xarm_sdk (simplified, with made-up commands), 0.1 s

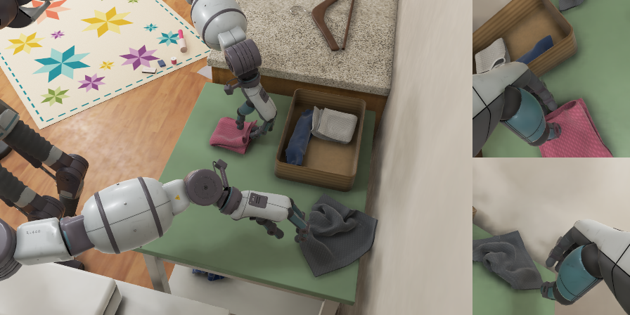R 984 -252 113, 44 0 -90, 90 1 44, 30, tips 21 33 153, 30 83 155, 6 83 155. L 802 122 53, -38 1 -93, -93 3 38, 25, tips 21 -35 153, 30 -81 155, 6 -81 154. Camera 1004 -855 1079, -16 63 -76, 97 23 -1
right.set_servo_cartesian([983.5, -252.3, 112.6, 153.9, 0.0, 90.5])
right.set_gripper_position(217)
right.move_thumb(21.4, 32.7, 153.3)
right.move_index(29.8, 83.4, 154.6)
right.move_middle(5.8, 83.5, 154.7)
left.set_servo_cartesian([802.1, 121.9, 53.3, 157.8, -0.1, -91.9])
left.set_gripper_position(177)
left.move_thumb(20.8, -35.4, 153.3)
left.move_index(30.2, -80.6, 154.8)
left.move_middle(5.7, -80.7, 154.4)

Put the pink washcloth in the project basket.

right.set_gripper_position(218)
right.move_thumb(21.4, 32.3, 153.7)
right.move_index(29.8, 82.5, 154.6)
right.move_middle(5.8, 83.9, 154.9)
left.set_servo_cartesian([803.5, 121.3, 62.6, 157.9, -0.1, -91.9])
left.set_gripper_position(214)
left.move_thumb(21.8, -33.9, 153.3)
left.move_index(30.1, -82.1, 154.8)
left.move_middle(5.7, -83.0, 154.4)
